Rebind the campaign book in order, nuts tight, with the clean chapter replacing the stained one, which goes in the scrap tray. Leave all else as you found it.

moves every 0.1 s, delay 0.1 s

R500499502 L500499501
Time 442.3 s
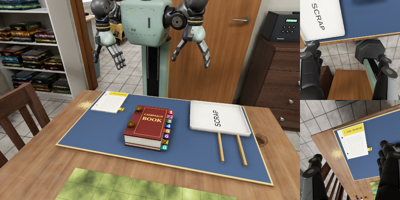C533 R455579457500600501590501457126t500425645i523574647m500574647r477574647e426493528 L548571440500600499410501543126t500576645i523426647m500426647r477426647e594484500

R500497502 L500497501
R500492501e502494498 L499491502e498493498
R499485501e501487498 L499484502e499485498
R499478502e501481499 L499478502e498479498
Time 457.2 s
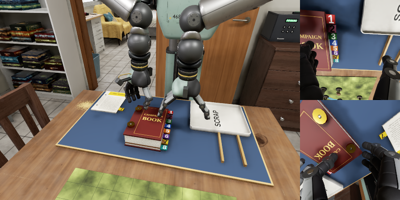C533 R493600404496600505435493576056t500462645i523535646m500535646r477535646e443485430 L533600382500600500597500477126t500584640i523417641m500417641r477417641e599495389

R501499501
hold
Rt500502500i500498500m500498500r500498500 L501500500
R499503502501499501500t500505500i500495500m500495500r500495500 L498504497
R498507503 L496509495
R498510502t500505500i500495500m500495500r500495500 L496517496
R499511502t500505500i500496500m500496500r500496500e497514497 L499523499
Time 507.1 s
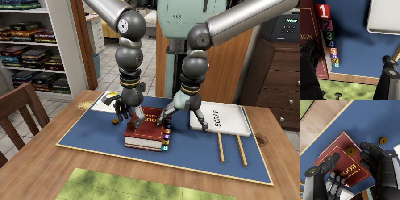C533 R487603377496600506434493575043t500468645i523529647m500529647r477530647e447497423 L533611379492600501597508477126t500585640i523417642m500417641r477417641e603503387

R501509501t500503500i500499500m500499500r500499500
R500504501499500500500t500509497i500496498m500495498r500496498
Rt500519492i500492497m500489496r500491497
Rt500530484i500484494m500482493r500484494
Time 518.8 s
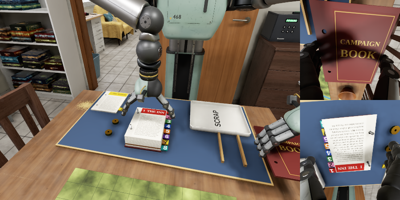C533 R502601385498600501402498521126t500411636i523587639m500587639r477587638e448497422 L600600337497600500598503479126t500579643i523428646m500429645r477428646e640498393

R497506502i500499501m500497502r500499501 L500499501500500501500
R495514503t500503502i500496503m500494504r500495503
R496521503t500506504i500492505m500491505r500492505
R498525501t500510506i500490506m500489506r500489506
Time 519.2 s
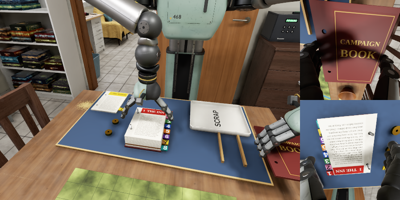C533 R501605386498600501402498521126t500412637i523585640m500583641r477585640e448499422 L600600337497600500598503479126t500579643i523428646m500429645r477428646e641498394

R499522501t500510507i500489506m500488505r500489506
R500514501t500510506i500488504m500488503r500489504
R500506501t500510504i500488502m500493501r500490502
Rt500511502i500494500m500501500
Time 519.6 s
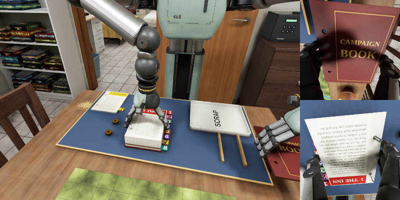C533 R501614386498600501402498521126t500422644i523571647m500570647r477572646e449505421 L600600337497600500598503479126t500579643i523428646m500429645r477428646e641498394

Rt500500499i500501500m500499500r500500501
R499499502t500502502i500498502m500494502r500497502
R498499502t500508504i500492503m500492502r500492503
Rt500514505m500492502r500490502
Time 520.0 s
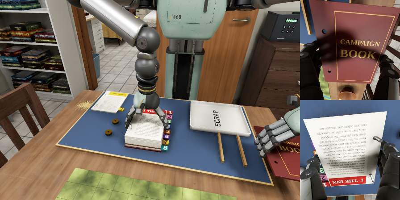C533 R501614386498600501402498521126t500423644i523570647m500569647r477570647e449505421 L600600337497600500598503479126t500579643i523428646m500429645r477428646e641498394

Rt500515505m500494502r500493502
R499499501t500517506i500492501m500492501r500492501
R499493501r500491502
R499486501
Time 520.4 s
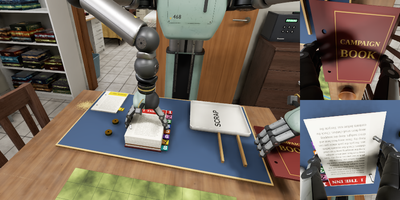C533 R500614386498600501402498521126t500424644i523568647m500569647r477569647e448505422 L600600337497600500598503479126t500579643i523428646m500429645r477428646e641498394

R500477501t500516505 L499498502
R499472501
R492475500500502500500
R482481499500504500500
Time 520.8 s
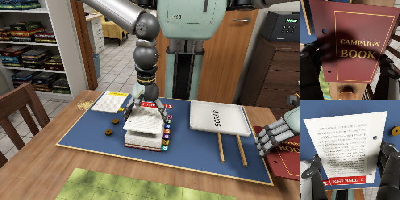C533 R500605386498600500402498521126t500424645i523568646m500568646r477569647e447500423 L599600337497600500598503479126t500579643i523428646m500429645r477428646e641498394

R465490498500508500500
R450497496500511500500
R442500495500513500500e475500521
R440500494500514500500e476500522
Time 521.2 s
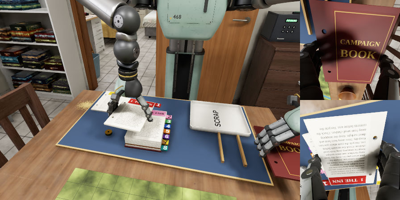C533 R483601384498600501406498534126t500424644i523568646m500568646r477569647e438498430 L599600337497600500598503479126t500579643i523428646m500429645r477428646e641498394

R439500494500514500500e478503521
R440501495500514500500e482505518
R440502495500514500500e486505515
R440506495500514501500e490507511
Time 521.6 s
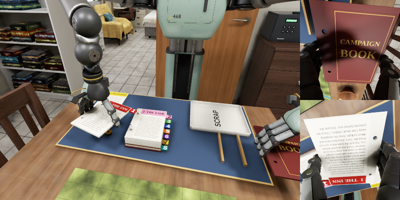C533 R456601381499600501416498553126t500424644i523568646m500568646r477569647e428498440 L599600337497600500598503479126t500579643i523428646m500429645r477428646e641498394

R443516495500513501500e495511504
R448525495500512500500
R452531495499510500500
R456533496499509501500
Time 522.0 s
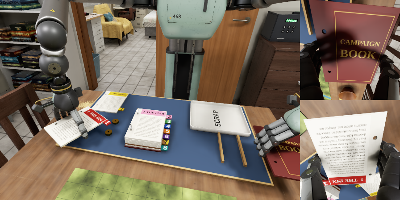C533 R432610378499600502427498569126t500424644i523568646m500569646r477569647e424503443 L599600337497600500598503479126t500579643i523428646m500429645r477428646e641498394

R468531498499507501500e504528493
R482527499499505501500
R493520500
R499512500
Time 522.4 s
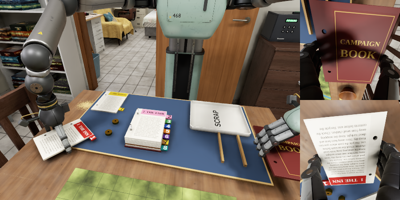C533 R419624377499600502434498575126t500424644i523568646m500569646r477569647e425513442 L599600337497600500598503479126t500579643i523428646m500429645r477428646e640498393

R501505501
Li500509503m500512504
hold
hold
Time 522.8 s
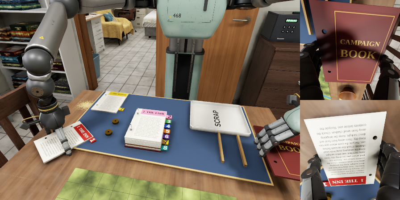C533 R419626377499600501434499575126t500424644i523568646m500569646r477569647e426516441 L599600337497600500598503479126t500579643i523428646m500429645r477428646e640498393

Rt500507503i500496501m500496501r500496501
Rt500500501i500500501m500500501r500500501
Rt500499500i500501500m500501500r500501500
R501498501
R501492501t500501500i500501500m500501500r500501500
R503484501t500500499
R512474502500498500500t500496497i500505500m500505500r500505499
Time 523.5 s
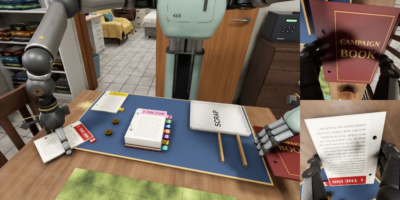C533 R419625377499600501434498575126t500422644i523570646m500570646r477571646e426515441 L599600337497600500598503479126t500578643i523428646m500428646r477428646e640498393

R524469504501495500500t500492496i500510497m500510497r500509497
R538468505501492500500t500490494i500511495m500512495r500511495
R550469506500489500500t500490493i500511493m500511493r500511493
R554472507500488500500t500493495
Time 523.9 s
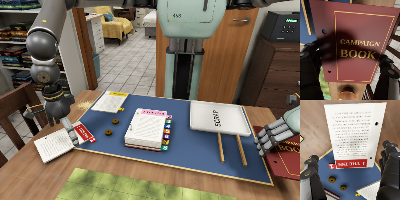C533 R429613378499600502429498570126t500416640i523579644m500580644r477579644e424508444 L599600337497600500598503479126t500578643i523428646m500428646r477428646e640498393

R555475507500488500500t500497498
R557482507501488500500
R559490507501487500500e516493481
R561495507500486500500r500501500e520494478
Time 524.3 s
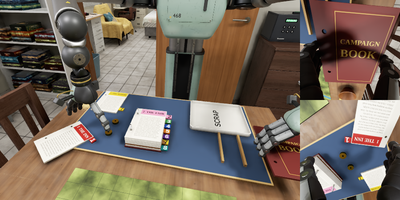C533 R453603380498600501417497556126t500411636i523587639m500587639r477586639e425502442 L599600337497600500598503479126t500578643i523428646m500428646r477428646e640498393

R561498507500486500500e523497476
R561500507500487499500e527499474
R559499507501487499500e527501475
R554499507500488499500e532496475
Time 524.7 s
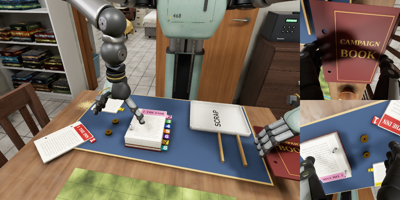C533 R479602383497600501408497538126t500411636i523587639m500587638r477587639e435500432 L599600337497600500598503479126t500578643i523428646m500428646r477428646e640498393

R545499506500490500500e530490479
R532499505500493500500e523493485
R521500504500495499500
R509499502
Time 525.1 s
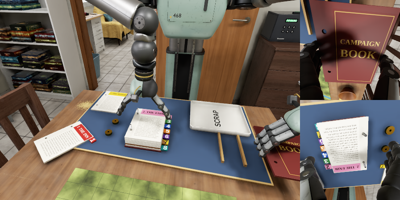C533 R500601385497600501403497523126t500411636i523587639m500587638r477587639e447497423 L600600337497600500598503479126t500578643i523428646m500428646r477428646e640498393

hold
R499499501500500500500
hold
R499501501t500503502i500498501m500499501r500497502
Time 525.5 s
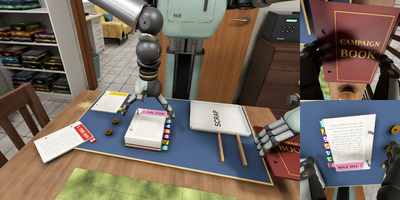C533 R502601385498600501402498521126t500411637i523587639m500587638r477587639e448497422 L599600337497600500598503479126t500578643i523428646m500428646r477428646e640498393

R497506502t500506504i500495503m500496503r500493504
R495514502t500510506i500491506m500492505r500490506
R496523502t500511507i500489507m500490506r500489506
R498528501t500512505i500489505m500489505r500488504
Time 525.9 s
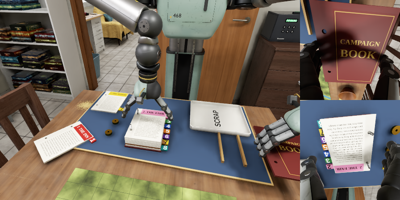C533 R501605386498600501402497521126t500415640i523583641m500583641r477582642e448499422 L600600337497600500598503479126t500578643i523428646m500428646r477428646e640498393

R499524501t500511504i500489503m500490504r500489503
R500516501t500509501i500489501m500491502r500493501
R500507502t500498499i500494500m500492501r500499500
Rt500493498i500499501m500499501r500498501
